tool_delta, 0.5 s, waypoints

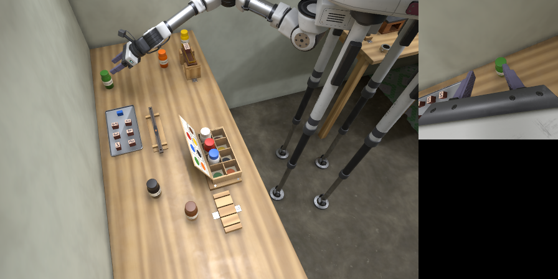R -415 805 943, -84 54 -11, -11 3 99, 62. Base. Camera 1755, 0 82 57, 100 0 0

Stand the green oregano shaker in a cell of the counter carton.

R496530559499500500500
